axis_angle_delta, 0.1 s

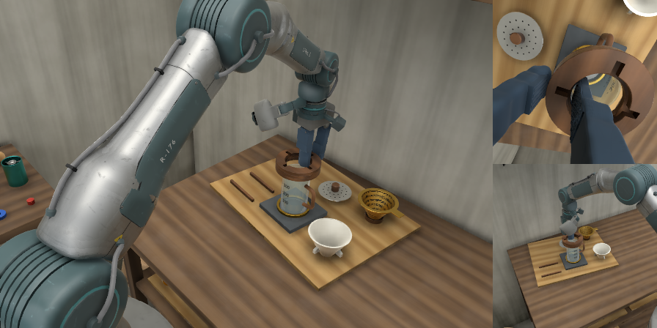R 698 154 163, 1 0 -100, -100 9 0, 29. Base. Camera -36 -382 757, 58 59 -56, 72 -69 2

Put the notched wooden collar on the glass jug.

position: 0.0 0.1 -0.7; rotation: 0.01 0.23 0.97 0.2; gripper: 0.0
base: 0.0 0.0 0.0
